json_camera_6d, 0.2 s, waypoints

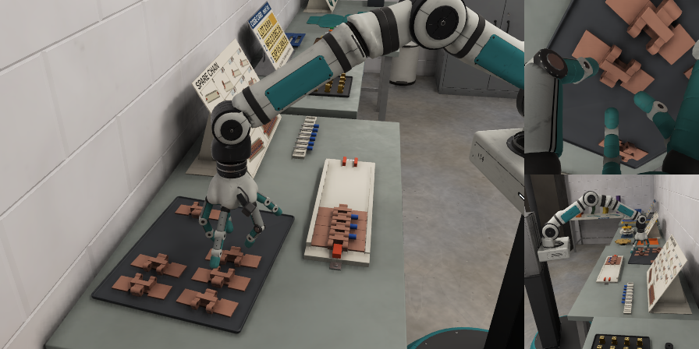R -58 128 1075, 1 89 45, -83 -24 49, 54, tips 0 -35 147, 113 -37 129, 21 28 147, -21 29 146, -112 -36 129. Base. Camera 703, -2 -87 -50
{"arm": {"position": [-0.058, 0.128, 1.075], "rotation": [-0.551, 0.379, -0.744, -0.834, -0.243, 0.495], "gripper": 0.054, "thumb": [0.000, -0.035, 0.147], "index": [0.113, -0.037, 0.129], "middle": [0.021, 0.028, 0.147], "ring": [-0.021, 0.029, 0.146], "little": [-0.112, -0.036, 0.129]}, "base": [0.000, 0.000, 0.000]}

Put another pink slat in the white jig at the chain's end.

{"arm": {"position": [-0.058, 0.140, 1.080], "rotation": [-0.552, 0.379, -0.743, -0.834, -0.243, 0.495], "gripper": 0.055, "thumb": [0.000, -0.035, 0.147], "index": [0.112, -0.036, 0.130], "middle": [0.021, 0.029, 0.147], "ring": [-0.021, 0.029, 0.146], "little": [-0.112, -0.037, 0.129]}, "base": [0.000, 0.000, 0.000]}
